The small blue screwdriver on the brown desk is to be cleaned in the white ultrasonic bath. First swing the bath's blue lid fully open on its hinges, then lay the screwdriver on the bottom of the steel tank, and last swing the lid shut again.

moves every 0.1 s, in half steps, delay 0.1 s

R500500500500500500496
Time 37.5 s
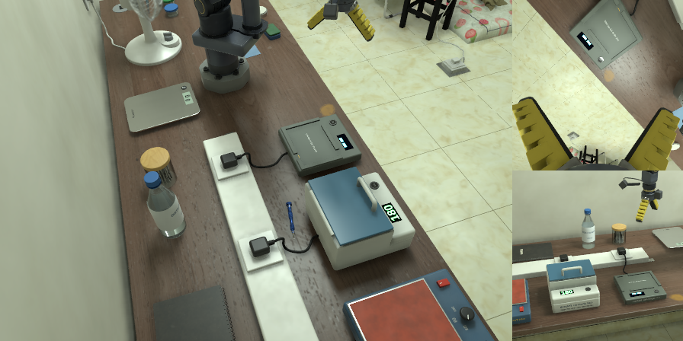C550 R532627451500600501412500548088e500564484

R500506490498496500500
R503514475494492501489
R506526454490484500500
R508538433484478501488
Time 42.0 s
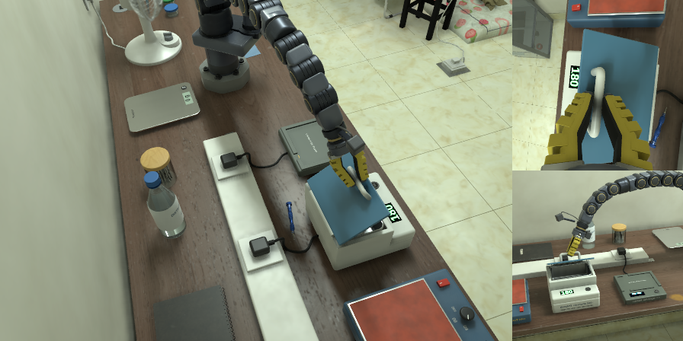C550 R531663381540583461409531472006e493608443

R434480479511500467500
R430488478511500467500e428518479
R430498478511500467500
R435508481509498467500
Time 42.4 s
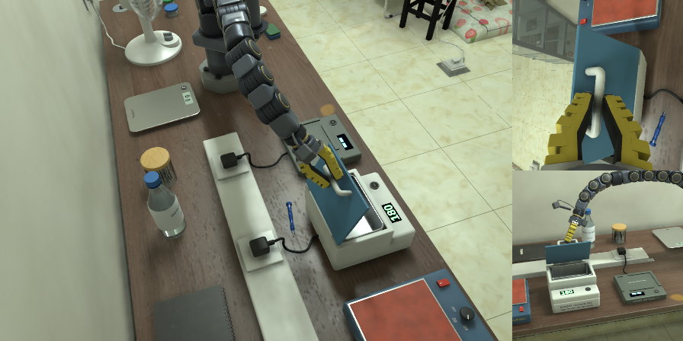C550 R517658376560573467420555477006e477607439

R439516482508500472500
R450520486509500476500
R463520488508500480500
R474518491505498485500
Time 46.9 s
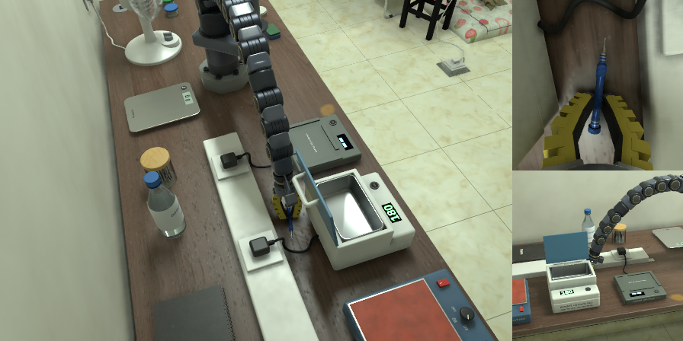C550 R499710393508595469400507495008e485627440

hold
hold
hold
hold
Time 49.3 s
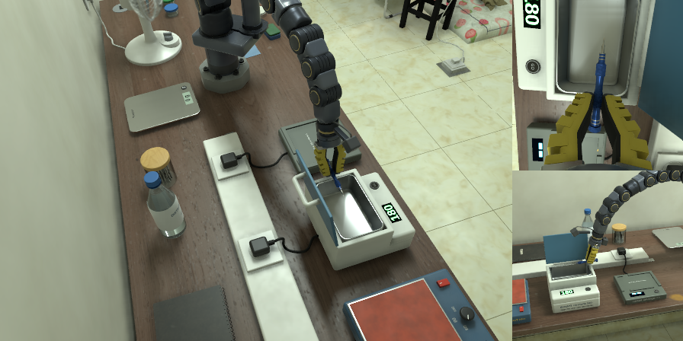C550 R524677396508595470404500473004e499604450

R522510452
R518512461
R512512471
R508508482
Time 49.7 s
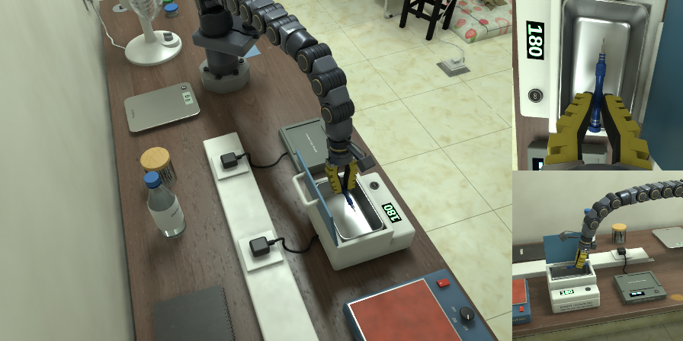C550 R529679387509595471404500471004e502618443

hold
hold
hold
R500514500
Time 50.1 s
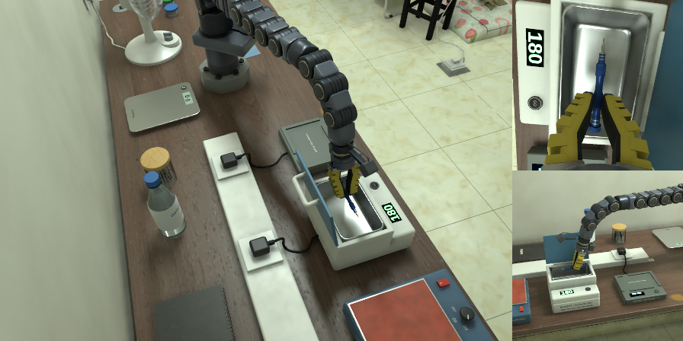C550 R529680385509595471404500471004e502625442

R498530502
R498544502
R498548502
R500548500
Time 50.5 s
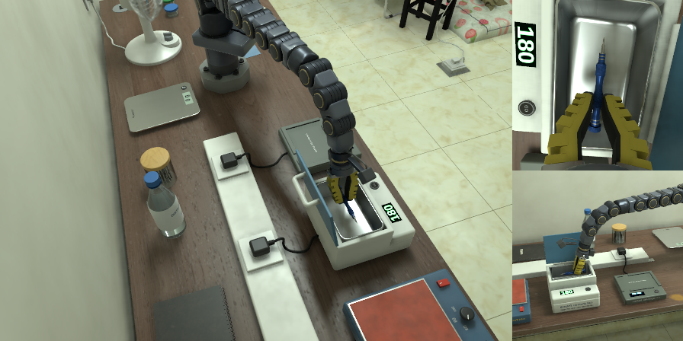C550 R529687386509595471404500471004e502627442

R500538500e507522503
R500528500
R500518502
R500510502
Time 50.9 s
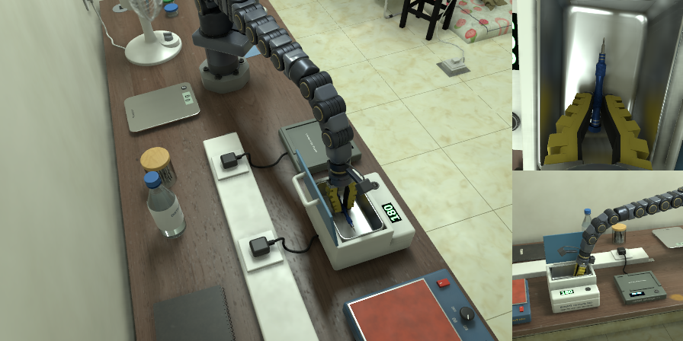C550 R529695386509595471404500472004e503633442

R500502500498500500514
hold
R500502500
hold
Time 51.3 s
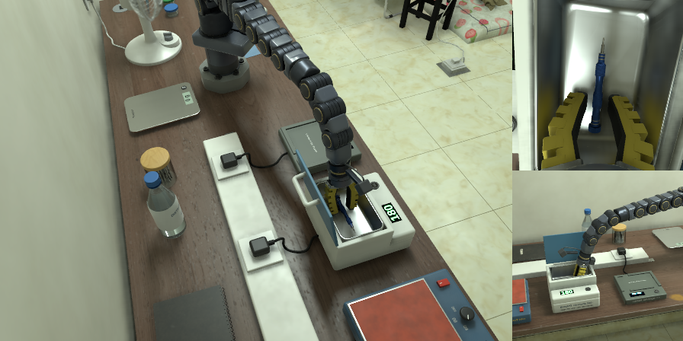C550 R529695386508595470404499472023e503634442

hold
hold
R500480500
R500458500
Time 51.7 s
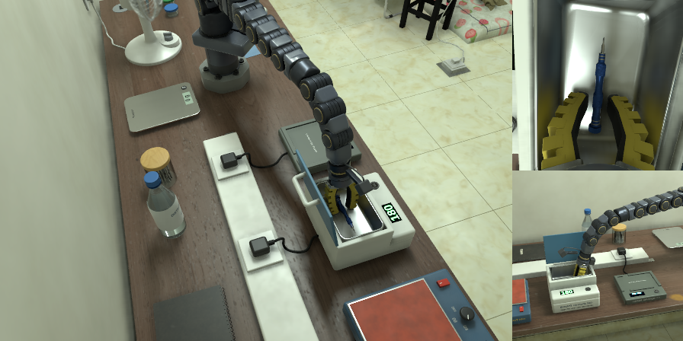C550 R529695386508595470404499472022e503634442

R500430500502500498500
R498410500501500494500
R491404504501502485500
R482408510503502475500
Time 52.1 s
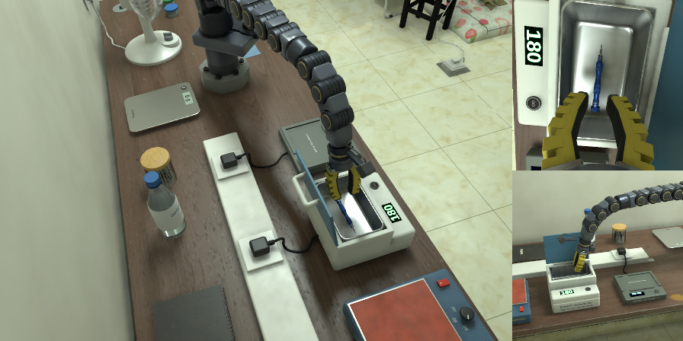C550 R529679386512595470404503471022e502622443

R474408512503504467500
R470408511505504464500
R464408504505502464500
R455410499505502464500
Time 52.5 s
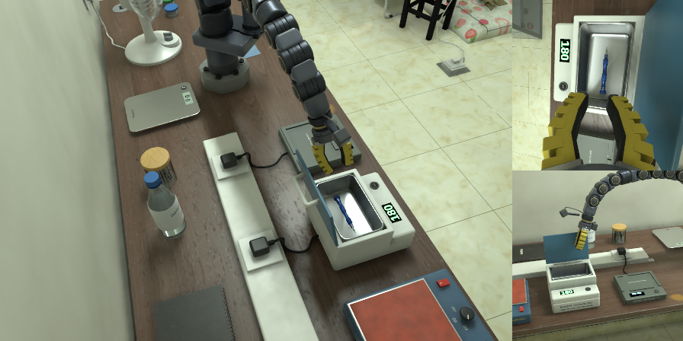C550 R523659388534590472407527475022e490601445

R445420491503502465500
R435438481503504465500
R427470465504504462500
R424508453504502462500
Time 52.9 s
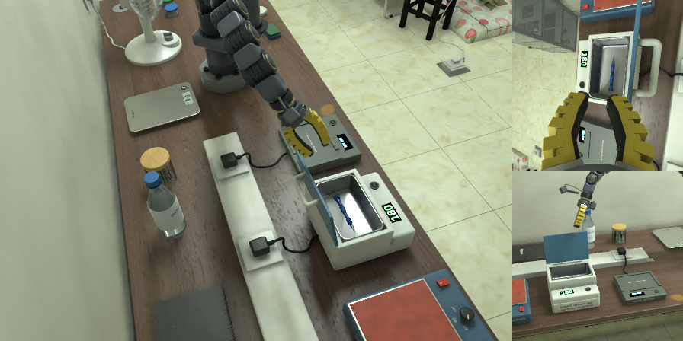C550 R510643385557578472418552478022e473591446

R433540447503502465500
R449558452503502467500
R468556464502502473500
R483544477502502481500
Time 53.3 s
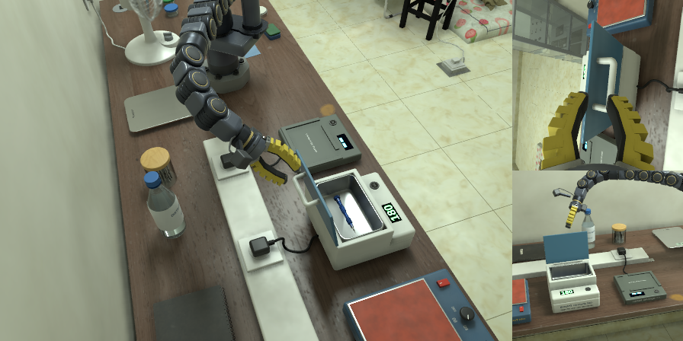C550 R497652375574561473434572481022e459610437

R497526488502500489500
hold
hold
hold
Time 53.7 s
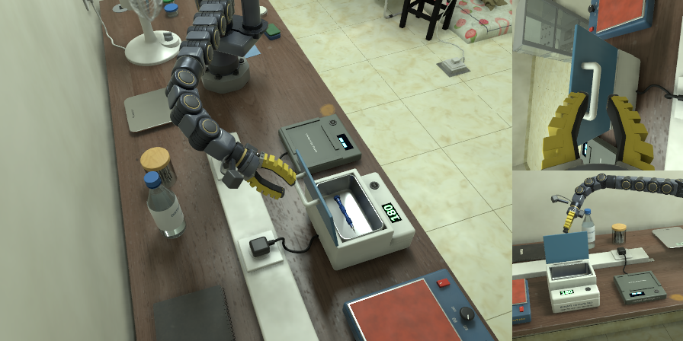C550 R496656372578556473438577481022e456622434

R512504497
R522510495
R528516496500502500500
R528520498
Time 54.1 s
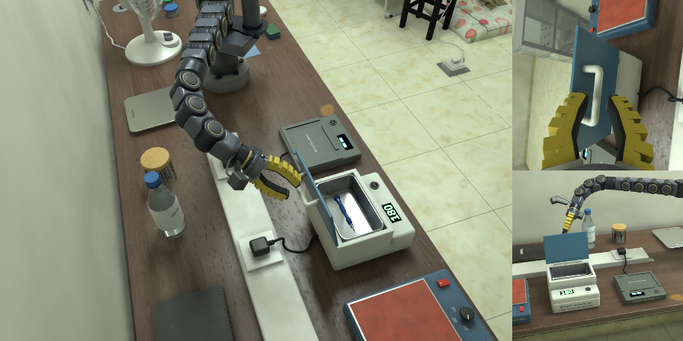C550 R499658372578556473438576481022e457622433

R524518499
R514512499
R506506501
hold
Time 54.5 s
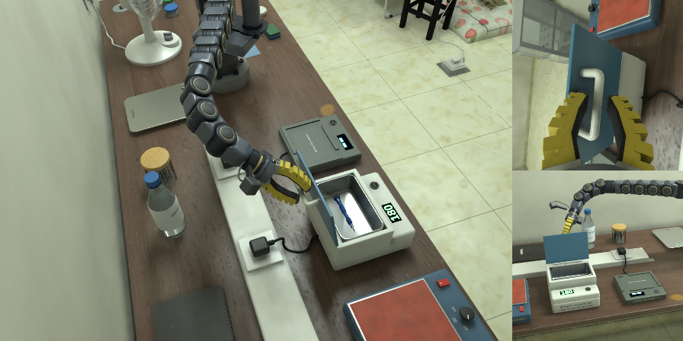C550 R503661371578556472438577482022e461625433

hold
R500500498500500500486
hold
R500500500
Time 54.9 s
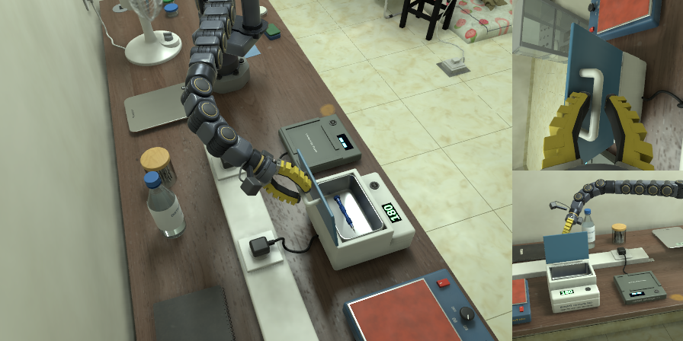C550 R503661371578556472438577482010e461625433

hold
R502500502
R513494503497500507500
R528490508495500515500
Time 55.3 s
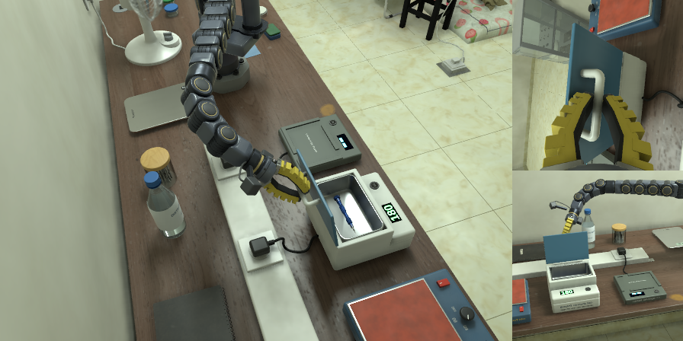C550 R503661371577557472438576482010e461624433

R546486515493500524500
R557488518492500530500
R564494521489500535500
R564502521489500535500
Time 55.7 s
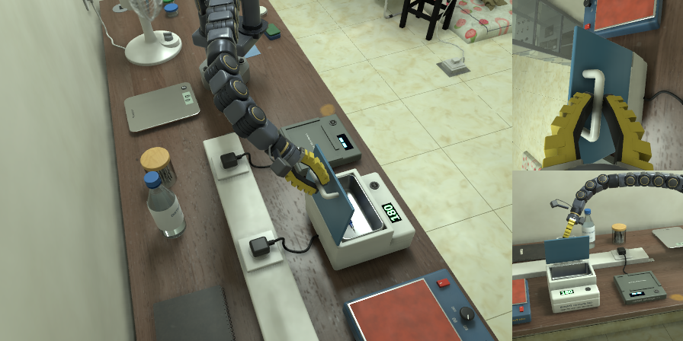C550 R514658375565569469424562478010e471613436

R562512521491500535500
R560520520491500535500
R557530518491500533500
R553536517489500533500
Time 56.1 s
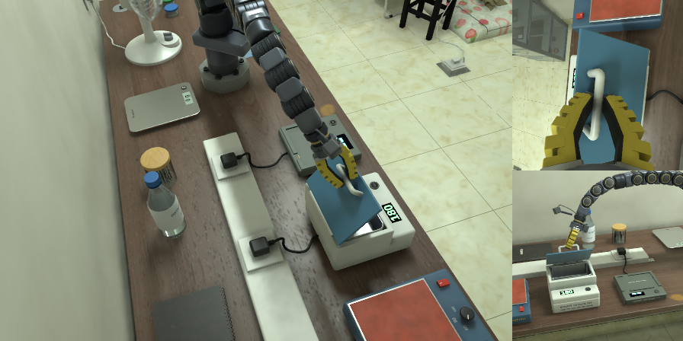C550 R527661379546581463411538473010e486607441

R547544517491500533500
R540548514491502533500
R531546510492502528500
R520540508492500522500
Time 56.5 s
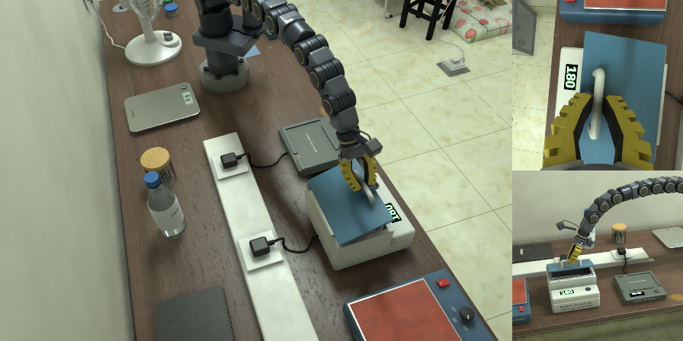C550 R537671382525587456405513472010e501613445

R513532505496500517500
R509524504497500513500
R504512501497500507500
R502506502498500502521
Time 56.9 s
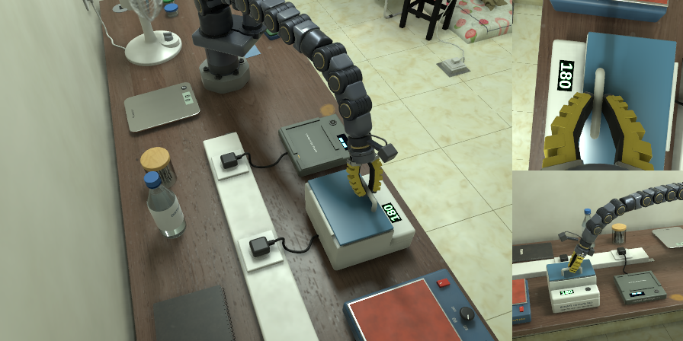C550 R540677383514587453404500471010e508621447

hold
hold
hold
hold
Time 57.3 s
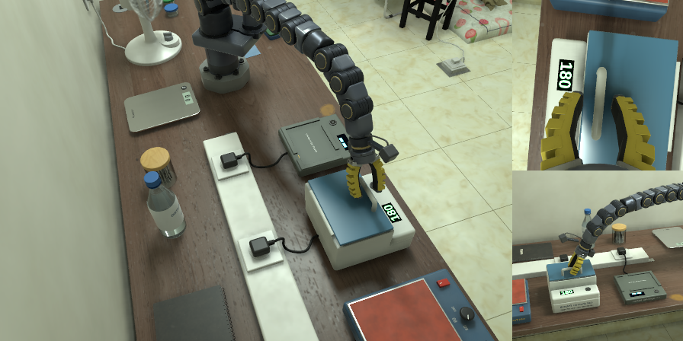C550 R540677383514587453404500472032e509621447

hold
R497480505500500500514
R496456509500500500540
R495430515500500500540
R492414520502500500540
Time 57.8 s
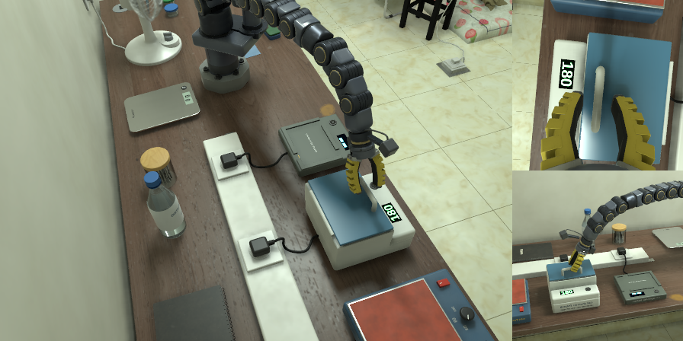C550 R540673384514587453404500472032e508616448

R494424520502500502540
R497444513500500502540
R498476509500500500524
R498492502
